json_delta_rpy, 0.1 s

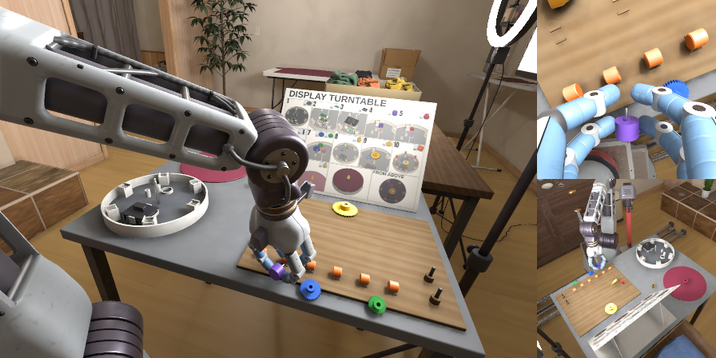R 566 -148 804, 26 -1 -97, -10 -99 -2, 9, tips 18 -13 145, 18 12 144, -18 18 146, -18 -18 146. Base. Camera 246 -306 1168, 75 47 -48, 55 -83 5

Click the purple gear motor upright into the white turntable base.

{"arm": {"position": {"x": 14.9, "y": 6.1, "z": 6.8}, "rotation": {"roll": 3.0, "pitch": -1.6, "yaw": 4.9}}}
